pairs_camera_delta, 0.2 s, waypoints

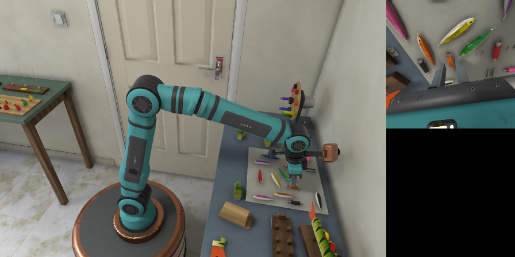R 405 212 1074, 17 80 58, 20 -60 77, 24. Base. Camera 875, 0 -79 -61

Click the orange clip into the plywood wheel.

position x=+0 y=+2 z=+1 rotation rx=-0.2 ry=+0.4 rz=+0.4 | base forward=+0 left=+0 turn_left=+0.0
